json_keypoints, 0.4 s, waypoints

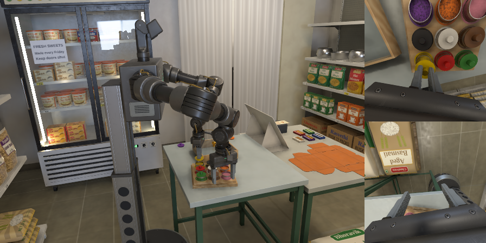R 401 -381 177, 0 0 -100, -93 -37 0, 80. L 318 8 102, 0 0 -100, -27 -96 0, 15. Camera 255 -1410 786, -2 95 -31, 100 0 -5
{"right": {"points": [400.9, -381.6, 296.5, 447.5, -362.8, 176.6, 354.3, -399.8, 176.5]}, "left": {"points": [317.7, 7.5, 222.0, 313.1, -9.4, 102.0, 322.4, 24.5, 102.1]}}

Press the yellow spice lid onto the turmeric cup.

{"right": {"points": [400.9, -381.3, 296.6, 447.5, -362.6, 176.6, 354.3, -399.6, 176.6]}, "left": {"points": [317.3, 17.0, 213.2, 314.6, 7.2, 93.3, 320.0, 26.8, 93.2]}}
